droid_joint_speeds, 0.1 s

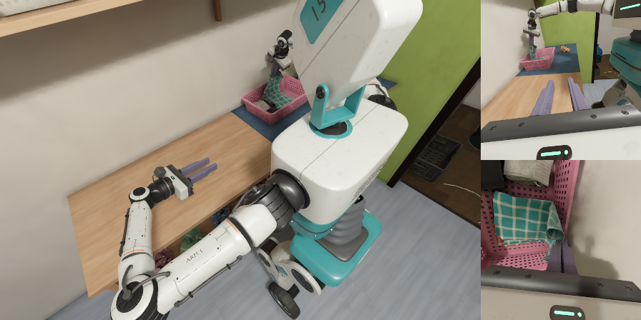R joints 108 42 -117 53 -84 63 -76, 689 -466 143, 42 -17 -89, 91 -2 42, 2. L joints 37 87 -51 109 163 -62 -96, 377 208 178, 7 -97 -24, -100 -7 0, 33. Torso joints 298. Base. Camera -118 419 773, 54 -38 -75, -66 -75 -9

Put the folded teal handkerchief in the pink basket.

[0.14, 0.28, -0.12, 0.51, -0.13, -0.11, 0.35, 1.00, 0.00, -0.01, 0.00, -0.01, -0.01, 0.00, 0.01, 0.74, 0.002, 0.000, 0.000, 0.00]
